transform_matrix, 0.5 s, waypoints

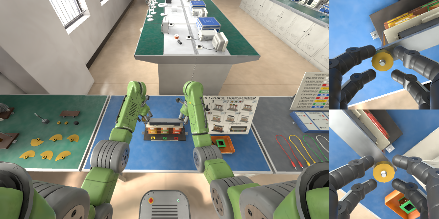R 544 -137 1025, 0 -1 -100, 76 -64 0, 22, tips 18 -19 147, 18 18 147, -18 18 147, -18 -18 147. L 543 133 1025, 0 0 -100, -43 -90 0, 22, tips 19 19 147, 18 -19 146, -18 -19 146, -18 18 146. Base. Head 0 52. Camera 109 0 1684, 61 0 -79, 0 -100 0
right matrix: 0.645 0.764 0.000 0.544 0.764 -0.645 -0.006 -0.137 -0.004 0.004 -1.000 1.025; gripper: 0.022; thumb: 0.018 -0.019 0.147; index: 0.018 0.018 0.147; middle: -0.018 0.018 0.147; ring: -0.018 -0.018 0.147
left matrix: 0.903 -0.430 0.002 0.543 -0.430 -0.903 0.003 0.133 0.000 -0.004 -1.000 1.025; gripper: 0.022; thumb: 0.019 0.019 0.147; index: 0.018 -0.019 0.146; middle: -0.018 -0.019 0.146; ring: -0.018 0.018 0.146
base: 0.000 0.000 0.000
head: 0.000 0.909

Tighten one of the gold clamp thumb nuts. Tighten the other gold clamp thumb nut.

right matrix: -0.121 0.993 0.003 0.545 0.993 0.121 -0.005 -0.137 -0.005 0.002 -1.000 1.024; gripper: 0.023; index: 0.018 0.020 0.146; middle: -0.018 0.020 0.146; ring: -0.018 -0.020 0.147
left matrix: 0.935 0.354 0.005 0.545 0.354 -0.935 0.004 0.133 0.006 -0.002 -1.000 1.025; gripper: 0.023; thumb: 0.018 0.019 0.147; index: 0.018 -0.020 0.147; ring: -0.018 0.020 0.146
base: 0.000 -0.001 0.000
